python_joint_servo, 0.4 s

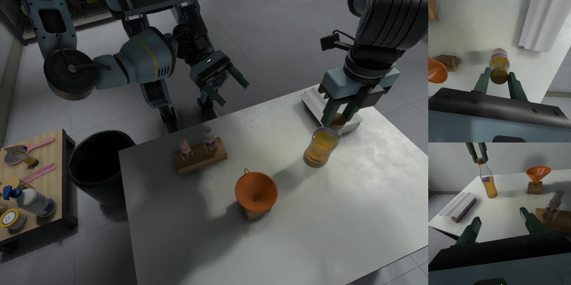R joints 91 8 -114 112 -26 -88 -83, 424 88 121, 84 38 -38, 41 -91 0, 85. L joints 122 34 -92 76 84 -82 -145, 644 234 178, -1 0 -100, 12 99 0, 37. Torso joints 163. Base. Camera 862 -95 565, -56 14 -82, 35 93 -8
right.servo_j([1.593, 0.143, -1.983, 1.951, -0.453, -1.542, -1.450])
right.gripper.move(0.085)
left.servo_j([2.130, 0.599, -1.603, 1.325, 1.471, -1.428, -2.526])
left.gripper.move(0.037)
torso.move(0.163)
base.move(0.000, 0.000, 0.000)

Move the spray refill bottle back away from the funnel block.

left.servo_j([2.128, 0.598, -1.603, 1.325, 1.470, -1.426, -2.526])
left.gripper.move(0.070)
